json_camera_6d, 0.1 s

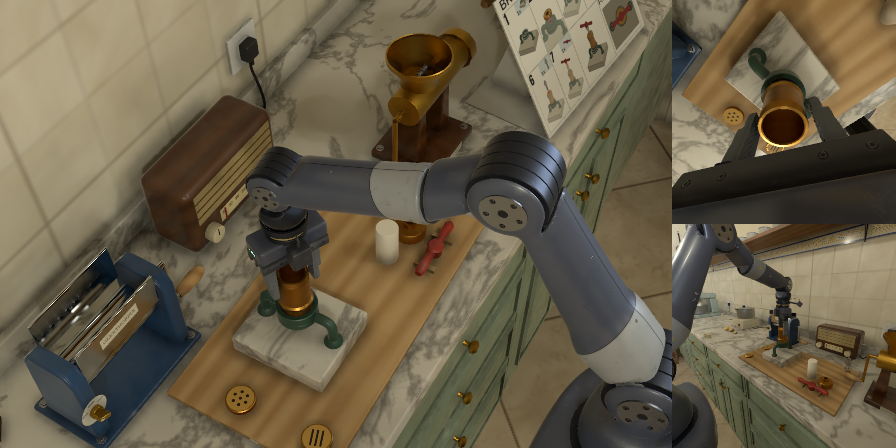R -64 85 1402, 6 65 76, 84 -44 31, 60. Base. Camera 1296, -5 -64 -77
{"arm": {"position": [-0.064, 0.085, 1.402], "rotation": [-0.533, -0.622, 0.573, 0.844, -0.439, 0.309], "gripper": 0.060}, "base": [0.000, 0.000, 0.000]}

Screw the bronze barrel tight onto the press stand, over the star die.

{"arm": {"position": [-0.064, 0.085, 1.401], "rotation": [-0.860, -0.354, 0.368, 0.507, -0.676, 0.535], "gripper": 0.060}, "base": [0.000, 0.000, 0.000]}
